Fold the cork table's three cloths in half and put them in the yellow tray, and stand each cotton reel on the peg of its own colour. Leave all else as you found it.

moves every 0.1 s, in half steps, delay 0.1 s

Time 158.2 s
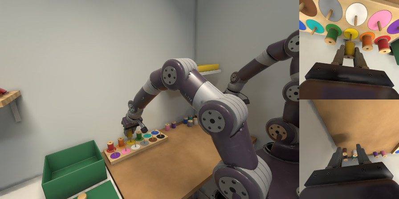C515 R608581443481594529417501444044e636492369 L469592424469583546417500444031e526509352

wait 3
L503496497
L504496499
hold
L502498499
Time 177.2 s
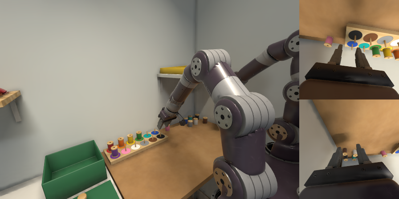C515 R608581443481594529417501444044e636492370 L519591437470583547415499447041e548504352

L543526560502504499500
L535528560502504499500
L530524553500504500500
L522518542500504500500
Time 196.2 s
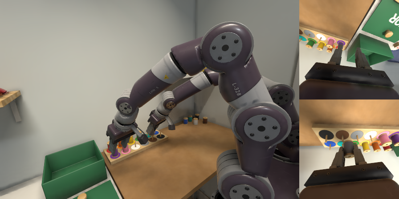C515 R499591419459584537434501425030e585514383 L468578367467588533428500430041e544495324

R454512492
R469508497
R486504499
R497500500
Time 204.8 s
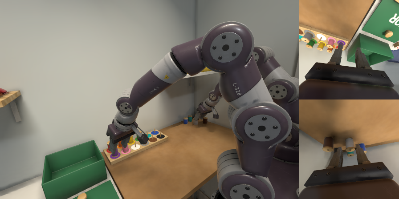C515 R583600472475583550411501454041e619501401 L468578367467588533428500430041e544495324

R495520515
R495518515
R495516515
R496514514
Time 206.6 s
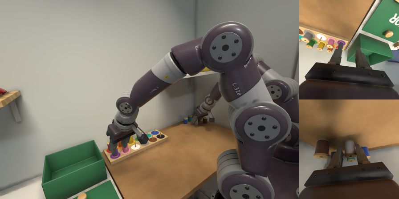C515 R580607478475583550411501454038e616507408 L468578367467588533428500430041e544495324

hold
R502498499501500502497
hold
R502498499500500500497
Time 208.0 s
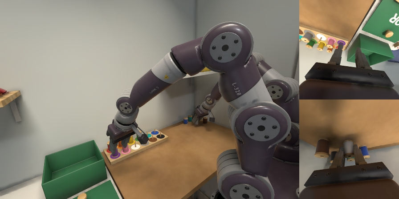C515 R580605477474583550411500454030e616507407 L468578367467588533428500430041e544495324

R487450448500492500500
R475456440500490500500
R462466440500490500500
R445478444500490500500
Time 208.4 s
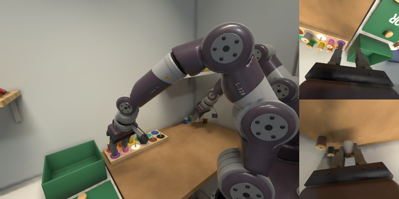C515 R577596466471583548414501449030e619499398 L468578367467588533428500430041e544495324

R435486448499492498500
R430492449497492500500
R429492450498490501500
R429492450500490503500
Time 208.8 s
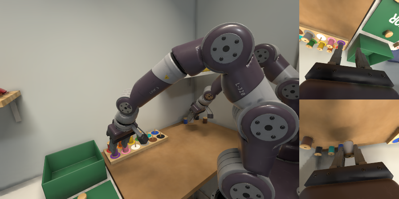C515 R564593456469583546417501444030e617500391 L468578367467588533428500430041e544495324

R430492449498490501500
R430492449498490501500
R429492450500492500500
R429494450500492500500
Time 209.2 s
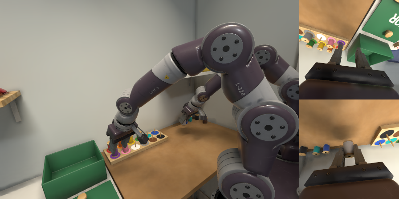C515 R549591446466583544421501438030e613501388 L468578367467588533428500430041e544495324

R432494450500492503500
R432494450500492503500
R433494452
R431498453
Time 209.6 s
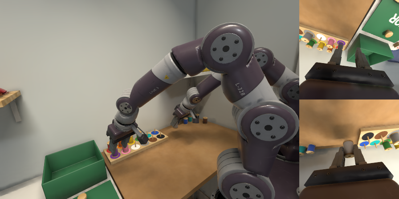C515 R534590436464583543424501435030e607503385 L468578367467588533428500430041e544495324

R431498453498498501500
R431498453
R431498453
R433498455
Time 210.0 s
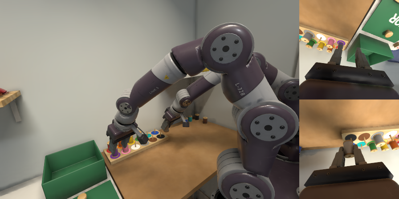C515 R520590426464583542425501434030e598507383 L468578367467588533428500430041e544495324

R434498454
R434498454
R434498454
R434496456
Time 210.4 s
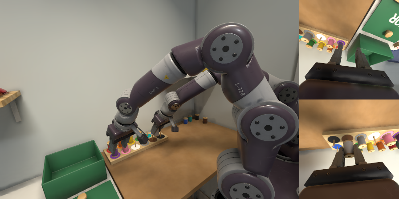C515 R505590416464583542425501434030e588512380 L468578367467588533428500430041e544495324

R434498456
R435500463
R435502473
R440506494
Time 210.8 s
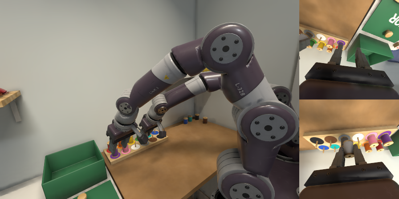C515 R491590408464583542425501434030e578520377 L468578367467588533428500430041e544495323

R445510510
R459510519
R470506517
R486502512
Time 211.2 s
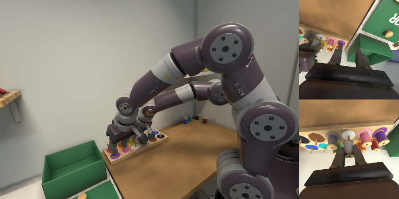C515 R480593409464583542425501434030e568530377 L468578367467588533428500430041e544495324

hold
hold
hold
hold
hold
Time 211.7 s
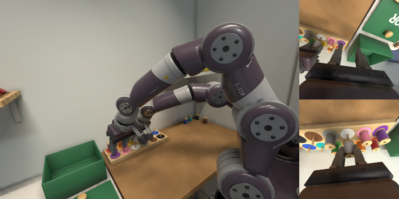C515 R478593410464583542425501434030e567533378 L468578367467588533428500430041e544495323

hold
R503496500
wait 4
R500500500
R500502500
R503504500
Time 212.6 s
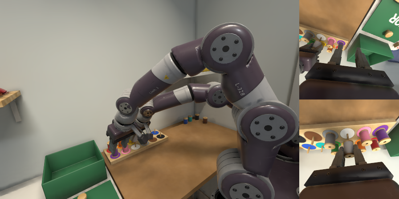C515 R478593411464583542425501434030e567533378 L468578367467588533428500430041e544495323

R503506500
R503508500
R503512500
R504514499
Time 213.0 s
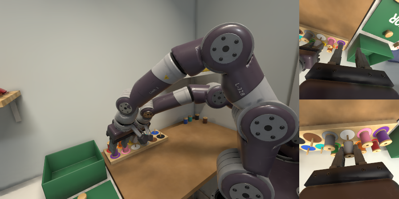C515 R478595411464583542425501434030e566533378 L468578367467588533428500430041e544495323

R503516500
R502516499
R502518499
R503516500
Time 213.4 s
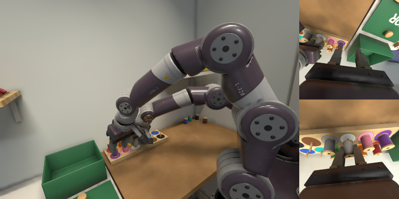C515 R478599411464583542425501434029e566535378 L468578367467588533428500430041e544495323

R503510500
R503506500
hold
hold
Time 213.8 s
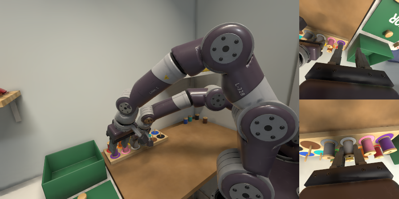C515 R478601411464583542425501434029e566536378 L468578367467588533428500430041e544495323

hold
hold
hold
R503498500500500500512
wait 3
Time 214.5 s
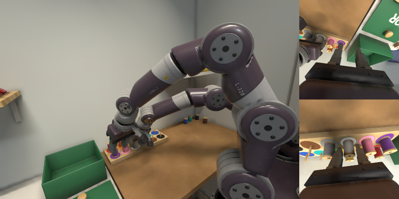C515 R478602411464583542425501434041e566536379 L468578367467588533428500430041e544495324

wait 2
R509480492
R515460484
R525446484
R535444489
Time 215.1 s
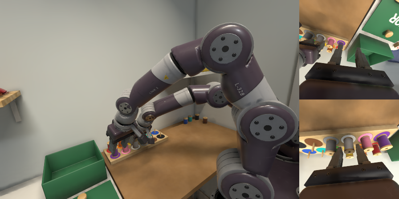C515 R480596409463583542425501434041e567533378 L468578367467588533428500430041e544495323

R551460507
R565478524
R575492539499502498500
R579498543
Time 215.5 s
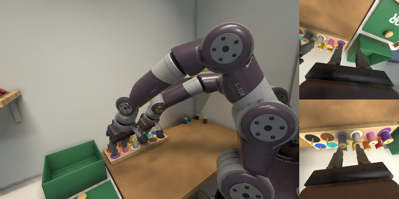C515 R491589411463583542425500434041e576521378 L468578367467588533428500430041e544495324

R577502545
R577502545500502500500
R580502545
R580500545
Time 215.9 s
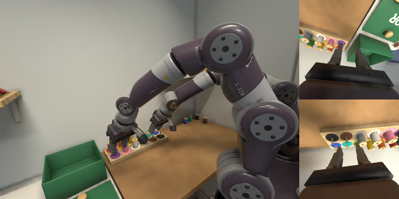C515 R507590421463583542425500434041e587513381 L468578367467588533428500430041e544495324

R580500545500502497500
R579502546
R576502546
R576504549500504500500
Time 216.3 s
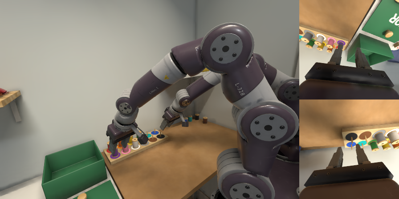C515 R523590430464583543424500435041e598507384 L468578367467588534428500430041e544495324

R572504551500506500500
R571508555502506499500
R569510557502506499500
R568510558500508500500
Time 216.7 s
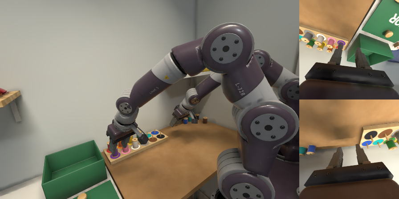C515 R538592442465583544422500437041e606505387 L468578367467588534428500430041e544495324

R568510558500508500500
R568508558502508499500
R568508558502506499500
R566510559499508498500
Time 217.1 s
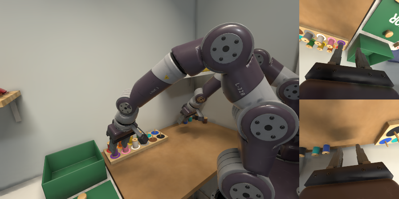C515 R552595454467583545419500441041e611504391 L468578367467588534428500430041e544495324

R565510561500508500500
R560512562502508499500
R547512565502508499500
R533512564
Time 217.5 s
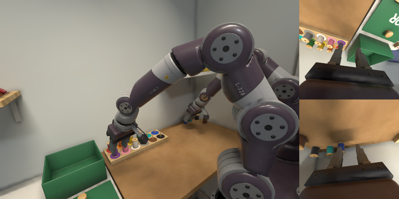C515 R564598466470583547416500445041e613503398 L468578367467588534428500430041e544495324

R521510553502504499500
R514508538502504499500
R508502519
R504498507501502502500
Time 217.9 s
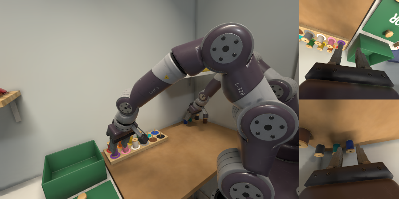C515 R568600476472583548415501448041e612505405 L468578367467588533428500430041e544495324

hold
hold
hold
R500502503
R495506507
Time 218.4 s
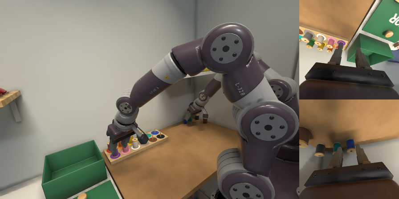C515 R568600477471583548414500448041e612506406 L468578367467588533428500430041e544495324

R493512511
R490514513
R489516515
R489514515500500500500
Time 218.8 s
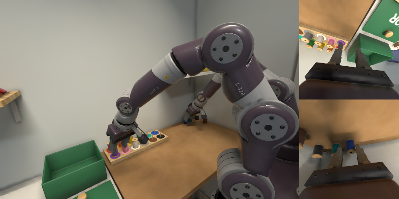C515 R566603479471583548414500448041e611508409 L468578367467588533428500430041e544495324

R490514513
R492510512
R494508508
R495506507
